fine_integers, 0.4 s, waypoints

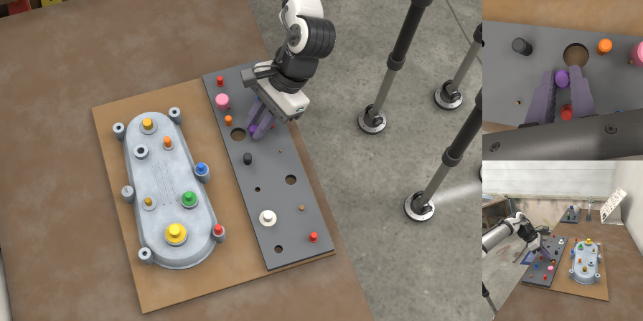R 672 124 48, 50 14 -85, 28 -96 0, 16. Base. Camera 885 650 1134, -14 -39 -91, -93 36 -1
67172,12446,4788,-29296,-4143,-8203,1630,0,0,0

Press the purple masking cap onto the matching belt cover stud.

71584,13806,9326,-29292,-4139,-8211,1359,38,0,0
